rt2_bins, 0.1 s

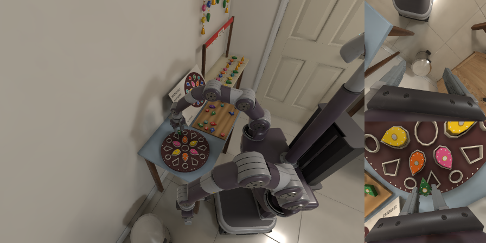R 507 -339 64, 0 -1 -100, 87 49 -1, 33. L 467 195 134, 0 0 -100, 0 100 0, 94. Base. Camera 455 405 1030, 2 -65 -76, -100 2 -5

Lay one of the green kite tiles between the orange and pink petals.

0 132 130 126 128 128 126 254 128 128 128 128 128 128 0 128 128 128
